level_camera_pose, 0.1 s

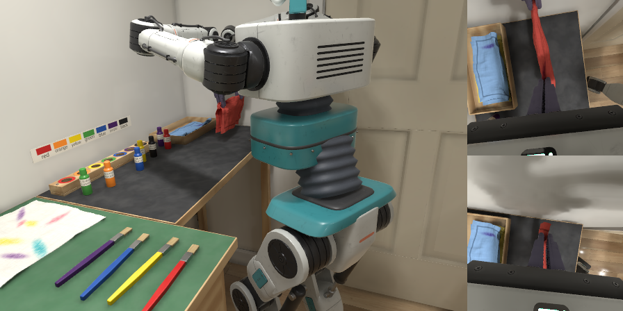R 12 245 1424, 11 97 23, 92 -1 -40, 7. L -59 246 1260, 11 96 25, 92 -1 -40, 3. Base. Camera 397, -2 34 94, 100 5 0
R503561606511597523592499460007 L485562565511596525592499460003 B500500500

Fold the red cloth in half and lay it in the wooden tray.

R503560606511597523592499460007 L485560565511596525592499460004
